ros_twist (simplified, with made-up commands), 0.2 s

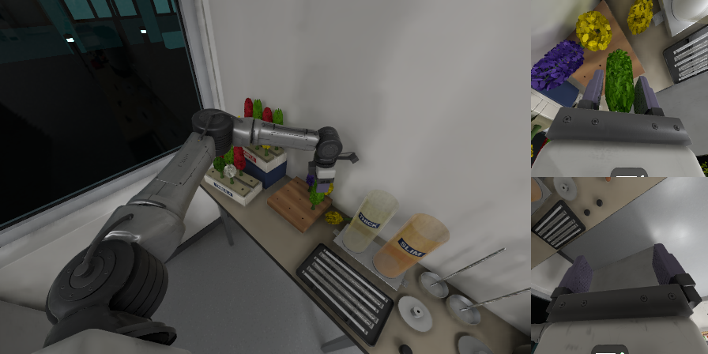R 550 -204 401, 0 0 -100, 0 -100 0, 94. L 565 420 193, 8 -3 -100, -43 -90 0, 47. Base. Head 66 45. Camera 193 74 692, 29 64 -71, 91 -41 0

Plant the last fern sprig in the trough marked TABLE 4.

right_twist: {linear: {x: 0.000, y: 0.000, z: 0.000}, angular: {x: 0.00, y: 0.00, z: 0.00}}
right_gripper: {position: 0.094}
left_twist: {linear: {x: 0.000, y: 0.000, z: -0.042}, angular: {x: 0.00, y: 0.00, z: 0.00}}
left_gripper: {position: 0.039}
cmd_vel: {linear: {x: 0.000, y: 0.000}, angular: {z: 0.00}}
head: {pan: 0.00, tilt: 0.00}
